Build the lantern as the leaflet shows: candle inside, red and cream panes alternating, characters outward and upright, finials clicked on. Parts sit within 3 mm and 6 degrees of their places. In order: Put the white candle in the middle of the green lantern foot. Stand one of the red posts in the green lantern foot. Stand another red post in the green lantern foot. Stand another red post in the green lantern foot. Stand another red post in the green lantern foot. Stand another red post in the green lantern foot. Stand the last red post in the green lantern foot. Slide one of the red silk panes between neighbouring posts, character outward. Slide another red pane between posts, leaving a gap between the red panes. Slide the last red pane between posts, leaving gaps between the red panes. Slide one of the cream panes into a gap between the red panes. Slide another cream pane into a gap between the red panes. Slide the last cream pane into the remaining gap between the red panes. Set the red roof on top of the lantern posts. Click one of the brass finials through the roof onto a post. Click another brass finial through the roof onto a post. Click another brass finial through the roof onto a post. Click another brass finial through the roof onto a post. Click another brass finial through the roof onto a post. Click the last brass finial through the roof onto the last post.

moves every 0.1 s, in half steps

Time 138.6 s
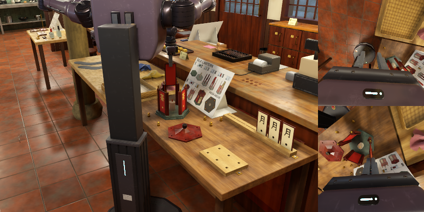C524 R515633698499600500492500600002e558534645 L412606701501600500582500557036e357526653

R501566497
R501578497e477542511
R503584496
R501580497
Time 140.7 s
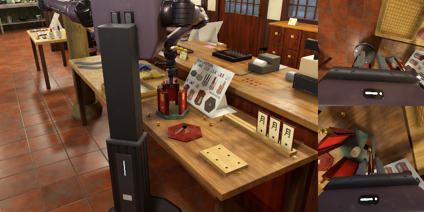C524 R515666698500600500492500600026e550554647 L412606701501600500582500557036e357526653

R505452496
R513440489500504500500e523458497
R523438478500508500500
R542452459500512500500
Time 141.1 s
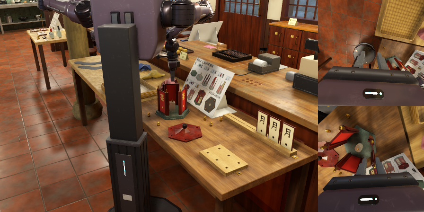C524 R518653695500600501497499600026e557545645 L411606701501600500582500557036e357526653

R560470446499516503500
R573486435498520501500
R577498431500520500500
R577502429500520500500
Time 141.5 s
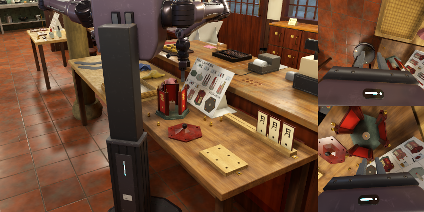C524 R534651681499600501512500599026e574542634 L412606701501600500582500557036e357526653

R577504429500522500500e561490439
R577506429500522500500
R577506429500522500500
R578508428497522499500
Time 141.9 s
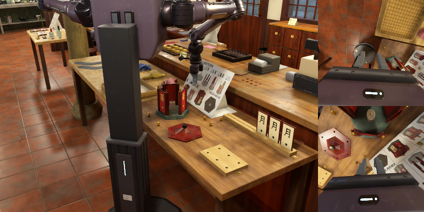C524 R551652665500600501529499596026e588541618 L412606701501600500582500557036e357526653

R577508431498522501500
R577510429500522500500e539514412
R577510429500522500500
R577508429499522498500
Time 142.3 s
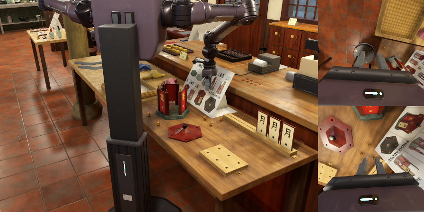C524 R569654650499600500545500589026e597542598 L412606701501600500582500557036e357526653

R577508431499522498500
R575510430500522500500
R575510430500522500500
R577508429500522500500
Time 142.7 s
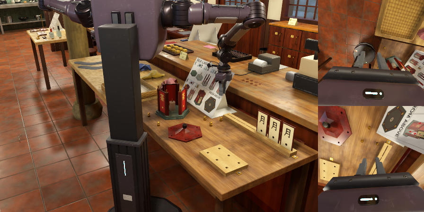C524 R584656637500600500558500582026e600543578 L412606701501600500582500557036e357526653

R577508431500522500500
R576508432499522498500
R575508430499520498500
R576508432500520500500
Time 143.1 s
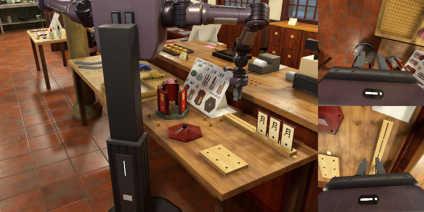C524 R603659619500600500572500570026e599542563 L412606700501600500582500557036e357526653

R576508432500522500500
R575508430500522500500
R574506433500522500500
R568506438499520498500
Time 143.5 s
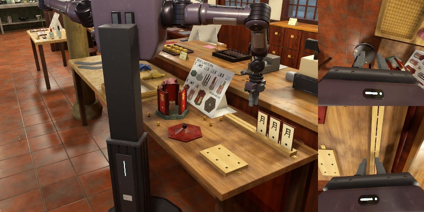C524 R618660606499600500581501558026e596541555 L412606700501600500582500557036e357526653

R559506444499518498500
R546504457500514500500
R532502469500510500500
R516500483
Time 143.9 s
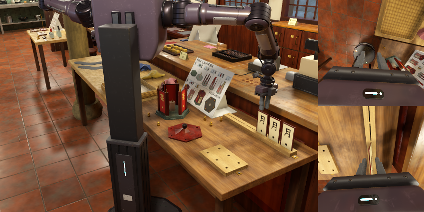C524 R630662596499600500588501548026e596541553 L412606700501600500582500557036e357526653

hold
hold
hold
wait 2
R494498501
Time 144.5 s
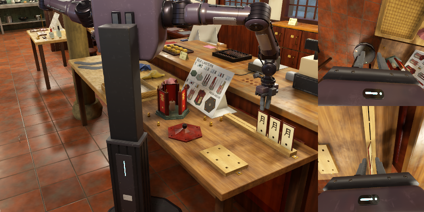C524 R630662596500600500588500548026e596541553 L412606700501600500582500557036e357526653

hold
hold
R499516498502502499500
R500534500501504497500
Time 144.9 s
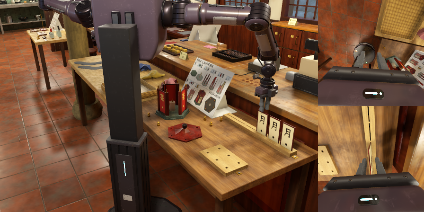C524 R630663596500600500588500548026e596541554 L412606700501600500582500557036e357526653

R499538498
R497532499500502500500
R496518497
hold
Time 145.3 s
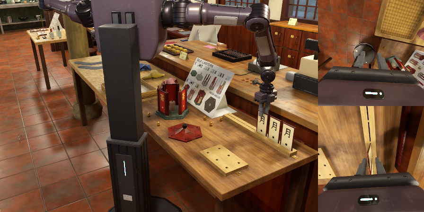C524 R630671596500600500589500546026e598543559 L412606701501600500582500557036e357526653

hold
R497498499500500500474
hold
hold
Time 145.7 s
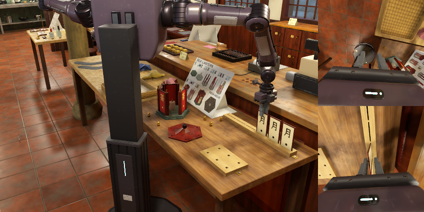C524 R630671596500600500589500546012e598543560 L412606700501600500582500557036e357526653

hold
hold
hold
R497494499
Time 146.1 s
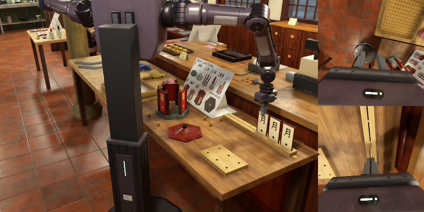C524 R630671596500600500589500546002e598543560 L412606700501600500582500557036e357526653

R497482499
R499470498
R498464496
R496468497
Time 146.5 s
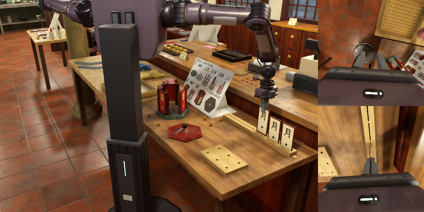C524 R630664596500600500589500546002e597542555 L412606700501600500582500557036e357526653

R497480499
hold
hold
hold
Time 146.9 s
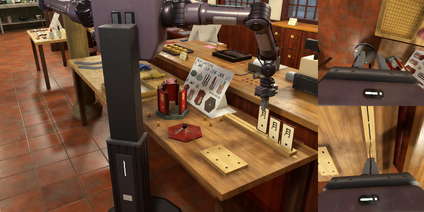C524 R630663596500600500589500546002e596541554 L412606701501600500582500557036e357526653

R480490510500494500500
R457482521500488500500
R439474530500482500500
R426468541500478500500
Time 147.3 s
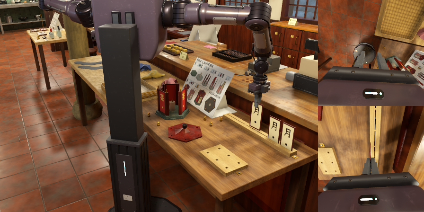C524 R620659602500600500583500555002e595540551 L412606700501600500582500557036e357526653

R419466544500478500500
R416466546500476500500
R416466546500476500500
R416466546500476500500
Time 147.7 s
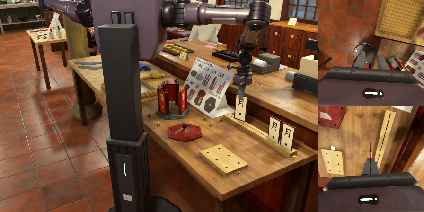C524 R601651613501600500572500570002e595540551 L412606701501600500582500557036e357526653

R416466546500476500500
R416466546501476502500
R416466546499476503500
R416466546498476501500
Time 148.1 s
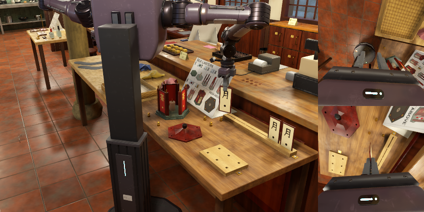C524 R583644623500600500557500582002e597541558 L412606700501600500582500557036e357526653

R416466546500476500500
R416466546500476500500
R416466546500474500500
R417466545500474500500e506502589
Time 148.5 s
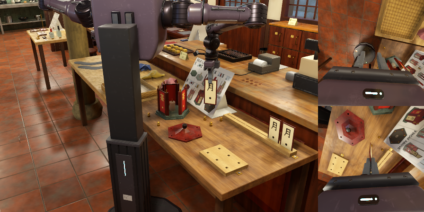C524 R566637633501600500542500591002e600543573 L412606701501600500582500557036e357526653

R417466545500476500500e497498599
R416466546500476500500e490490607
R416466546500476500500e483474611
R416466546500476500500e471452612
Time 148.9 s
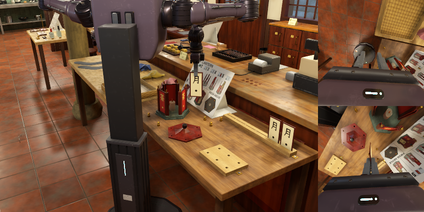C524 R545629645501600500522500597002e598540596 L412606701501600500582500557036e357526653

R416466546501476502500e458438610
R417466545500476500500e446442604
R418468542500476500500e438446595
R422472541499478503500e438456577
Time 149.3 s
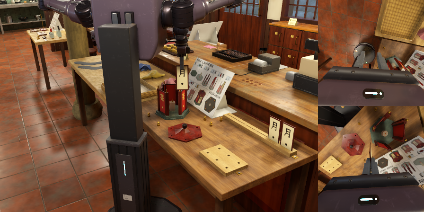C524 R527622655501600500504500600002e586527619 L412606701501600500582500557036e357526653

R434478537501480502500e446480562
R447490528501484502500e457496548
R468508516500490500500
R486518507500494500500
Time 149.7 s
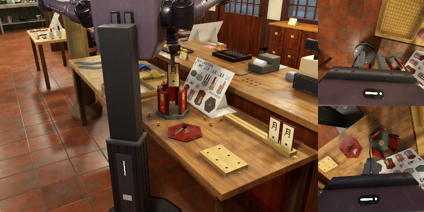C524 R517621661501600499494501600002e576524630 L411606701501600500582500557036e357526653

R497514499
hold
R503498496
hold
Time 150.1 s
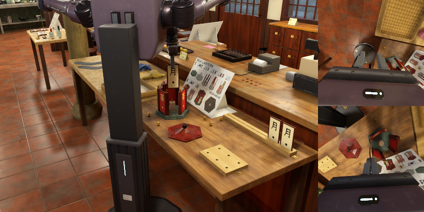C524 R516623661501600499493501600002e576525631 L412606701501600500582500557036e357526653

hold
hold
R504500498
R505500497
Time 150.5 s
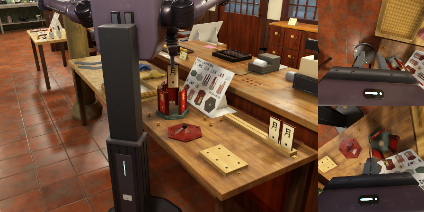C524 R516623662501600499493501600002e576525631 L411606701501600500582500557036e357526653

R505500496
hold
hold
hold
R498502496
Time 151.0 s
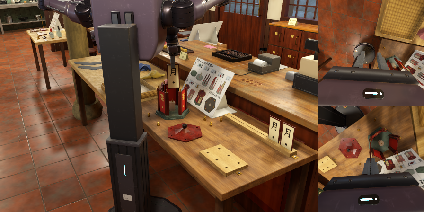C524 R516623661501600499493501600002e576525631 L412606701501600500582500557036e357526653

R498508496
R501518497
R501524497
R501524497
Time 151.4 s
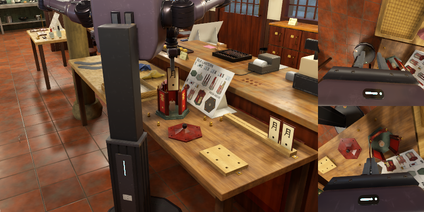C524 R516627661501600499493501600002e576527632 L412606701501600500582500557036e357526653

R503520496
R503524496
R501534497
R501550497
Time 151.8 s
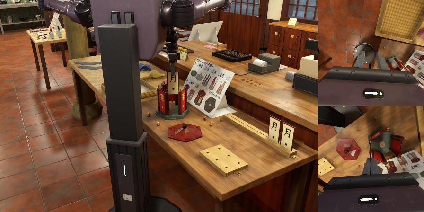C524 R516635661501600499493501600002e575531633 L412606701501600500582500557036e357526653

R500566496
R501578497e486542516
R503584496e483542515
R503582496
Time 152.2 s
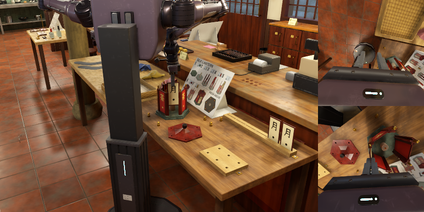C524 R516653661501600499493501600002e572540636 L412606701501600500582500557036e357526653

R501576497
R501558497
R501542497
R501528497
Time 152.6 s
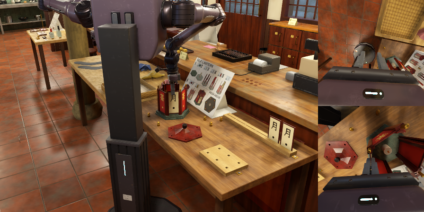C524 R516665661501600499493501600002e569549638 L412606701501600500582500557036e357526653

R501516497
R501506497
hold
hold
R501502497501500502524
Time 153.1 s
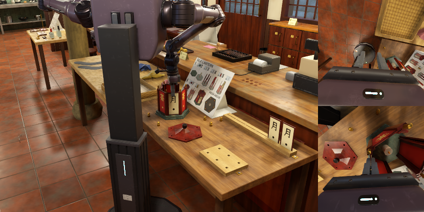C524 R516666661501600500493500600002e569550638 L412606701501600500582500557036e357526653

hold
hold
hold
R501500497
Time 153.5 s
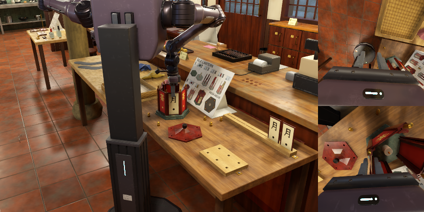C524 R516667661500600500493500600025e569551637 L412606701501600500582500557036e357526653

hold
hold
hold
R501486497
R503462496
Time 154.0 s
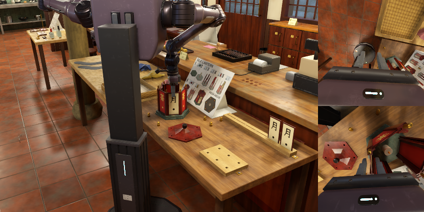C524 R516665661500600500493500600026e569550637 L412606701501600500582500557036e357526653

R509444491500502500500e516464492
R522440482500506500500e525458483
R543450470500512500500
R565468455500516500500
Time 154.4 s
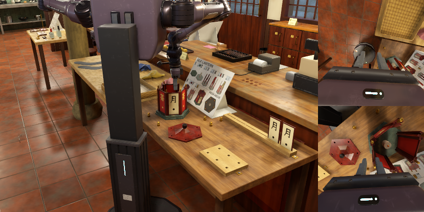C524 R521653658500600500498500600026e577541632 L411606701501600500582500557036e357526653

R578484446500520500500
R586498440500522500500
R587506437500524500500e562516399
R585508438500524500500e556530383
